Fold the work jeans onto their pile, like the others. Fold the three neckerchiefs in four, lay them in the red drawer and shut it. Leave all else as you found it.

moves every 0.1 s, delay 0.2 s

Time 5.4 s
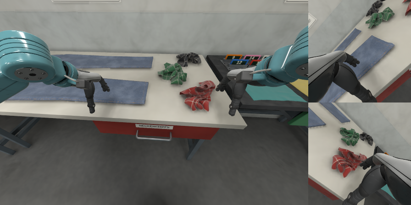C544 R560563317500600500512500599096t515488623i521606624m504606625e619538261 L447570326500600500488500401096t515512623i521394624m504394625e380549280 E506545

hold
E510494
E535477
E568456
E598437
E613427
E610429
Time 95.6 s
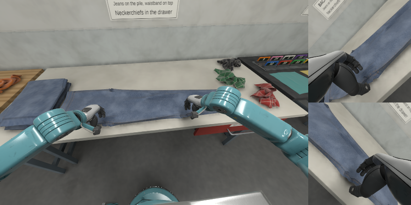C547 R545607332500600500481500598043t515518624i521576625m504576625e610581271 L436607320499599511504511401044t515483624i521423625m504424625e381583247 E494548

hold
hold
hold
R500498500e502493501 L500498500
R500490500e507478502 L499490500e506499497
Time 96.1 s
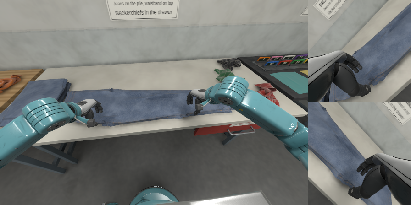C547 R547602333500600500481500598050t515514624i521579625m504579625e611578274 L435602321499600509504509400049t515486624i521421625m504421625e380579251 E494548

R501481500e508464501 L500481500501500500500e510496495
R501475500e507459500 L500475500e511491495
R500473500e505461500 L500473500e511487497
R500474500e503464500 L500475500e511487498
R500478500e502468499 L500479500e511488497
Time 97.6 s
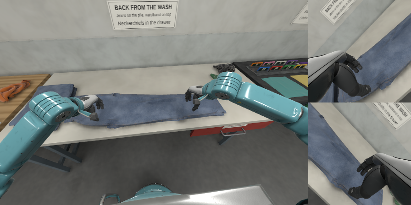C547 R546602340500600500481500598050t515514624i521579625m504579625e614567280 L434603327499600509504509400049t515486624i521421625m504421625e388589253 E494548

B496483511
B495477514
B494472517
B494468520
B493463523
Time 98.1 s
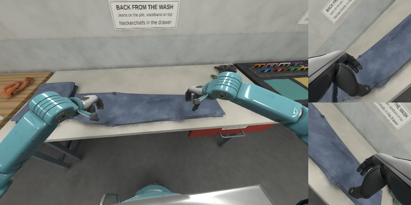C547 R546602340500600500481500598050t515514624i521579625m504579625e614567280 L434603327499600509504509400049t515486624i521421625m504421625e388589253 E494548

B492458526
B491454529
B490450532
B490446534
B489442537
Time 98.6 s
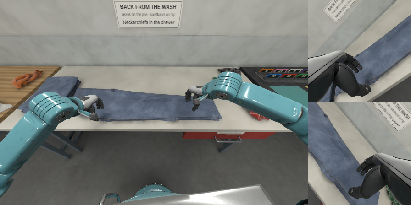C547 R546602340500600500481500598050t515514624i521579625m504579625e612567279 L434603327499600509504509400049t515486624i521421625m504421625e386589254 E494548

B489439539
B489436540
B488434541
B487432543
B487430544
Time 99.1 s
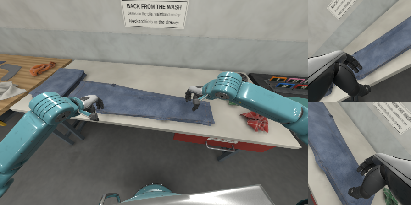C547 R546602340500600500481500598050t515514624i521579625m504579625e614567280 L434603327499600509504509400049t515486624i521421625m504421625e388589253 E494548

B488429545
B488428545
B487427545
B487427546
B487428546
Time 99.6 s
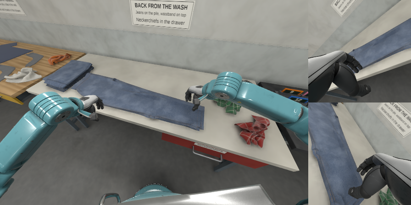C547 R546602340500600500481500598050t515514624i521579625m504579625e611567278 L434603327499600509504509400049t515486624i521421625m504421625e385589255 E494548

B487429545
B488431543
B488432542
B488434542
B488436540
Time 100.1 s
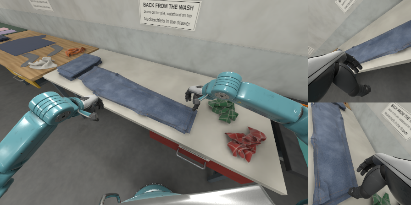C547 R546602340500600500481500598050t515514624i521579625m504579625e611567279 L434602327499600509504509400049t515486624i521421625m504421625e385589255 E494548

B489439538
B490443536
B490447534
B490450532
B491454529
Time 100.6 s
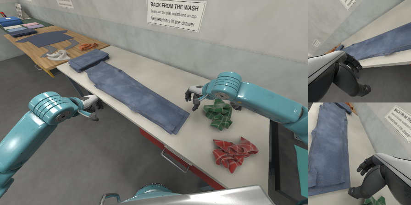C547 R546602340500600500481500598050t515514624i521579625m504579625e612567279 L434602327499600509504509400049t515486624i521421625m504421625e385589254 E494548

B492459526
B493464523
B494469520
B495473517
B495478513
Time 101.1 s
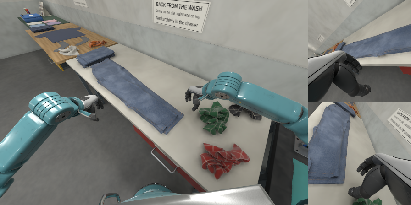C547 R546602340500600500481500598050t515514624i521579625m504579625e613567279 L434602327499600509504509400049t515486624i521421625m504421625e386589254 E494548

B496484510
B498490506
B499495503
hold
hold
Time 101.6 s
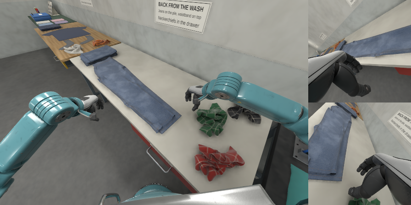C547 R546602340500600500481500598050t515514624i521579625m504579625e614567280 L434602327499600509504509400049t515486624i521421625m504421625e388589253 E494548

hold
E498505
E493514
E491519
hold
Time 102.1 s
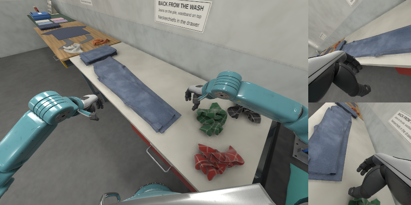C549 R545602340500600500480500598050t515514624i521579625m504579625e613566281 L433602326499600509505509401049t515486624i521421625m504421625e388588252 E493549

hold
hold
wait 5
R499500500500500501500
R496501499499501503500
R492503497498502506500
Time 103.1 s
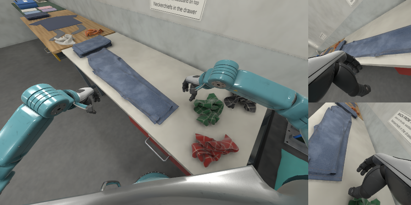C551 R543601342500600500478500598050t515514624i521579625m504579625e612565284 L431601326499600509508509401049t515486624i521421625m504421625e387587250 E492552

R487504495497503509500
R483504494496504512500
R479503493495505515500e499503499
R476504491493506518500e500503498
R473503489491507521500e500506497
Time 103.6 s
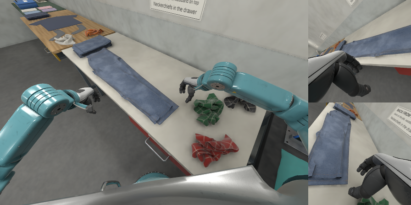C551 R536602340485599496483502599050t515514624i521579625m504579625e612568284 L431601326499600509508509401049t515486624i521421625m504421625e387587250 E492552

R471502487489508523500e499509496
R469499486487510526500e498509495
R467497485484511528500e498510494
R466494484482512530500e498511493
R467490484479513532500e498512493
